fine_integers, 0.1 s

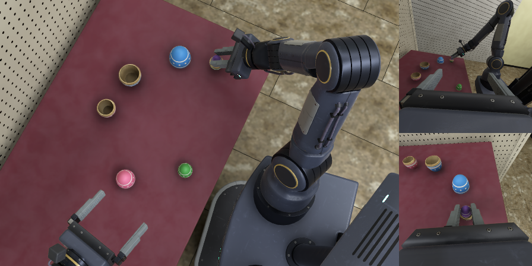R 336 -443 910, 72 -3 -69, -5 -100 0, 25. L 415 36 1130, -36 -90 -23, -93 32 18, 110. Camera 237 41 2116, 7 -22 -97, -96 -29 0
33596,-44312,91000,28746,-717,12212,2505,41488,3573,113033,11844,-14349,7101,11000

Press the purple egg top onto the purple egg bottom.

33594,-44384,90145,28736,-724,12209,0,41488,3582,113030,11836,-14356,7109,11000
